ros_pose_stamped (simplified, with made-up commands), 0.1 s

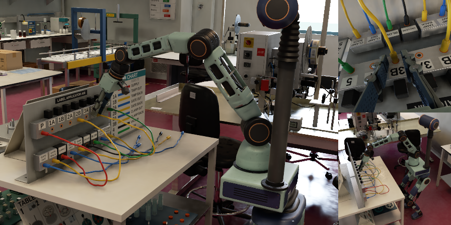R 704 35 209, 49 0 -87, -2 100 -1, 30. Base. Camera -333 1477 678, 42 -87 -26, -89 -44 3
pose: {position: {x: 0.7041, y: 0.0353, z: 0.2092}, orientation: {x: -0.010, y: 0.968, z: -0.001, w: 0.251}}
gripper: {position: 0.0299}
base: {forward: 0.0000, left: 0.0000, turn_left: 0.000}

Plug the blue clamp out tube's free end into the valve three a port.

pose: {position: {x: 0.6912, y: 0.0317, z: 0.2272}, orientation: {x: 0.003, y: 0.968, z: -0.004, w: 0.251}}
gripper: {position: 0.0301}
